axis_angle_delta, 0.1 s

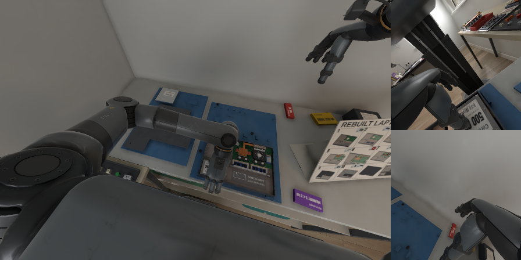R 581 -241 397, 0 0 -100, 100 0 0, 96, tips 17 -13 122, 29 106 123, 6 107 125, -18 107 121. L 266 -7 52, -7 0 -100, 100 -1 -7, 76, tips 16 0 124, 28 -92 125, 6 -93 125, -17 -92 121. Base. Head 15 57. Camera 117 19 624, 53 15 -84, 27 -96 0

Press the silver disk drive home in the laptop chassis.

right position: 0.1 0.0 -0.1
left position: -0.4 -0.1 -1.0; rotation: -0.46 -0.83 0.30 0.8; gripper: 7.5; thumb: 0.0 -0.1 0.0; index: 0.0 0.0 0.0; middle: 0.0 0.0 0.0; ring: 0.0 0.0 0.0
base: 0.0 0.0 0.0
head: 0.2 0.0
